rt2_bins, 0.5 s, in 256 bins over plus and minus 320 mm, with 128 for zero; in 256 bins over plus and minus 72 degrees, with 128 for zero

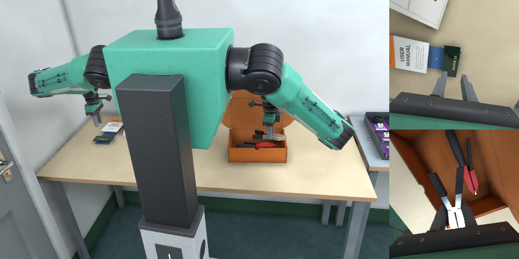R 525 -239 123, -1 -1 -100, 99 -10 -1, 31. L 511 671 127, -1 1 -100, -100 -9 0, 30. Base. Camera -790 -344 925, 82 29 -50, 29 -95 -9

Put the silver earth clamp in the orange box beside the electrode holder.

0 125 149 128 128 128 150 205 128 128 128 128 128 128 185 128 128 128
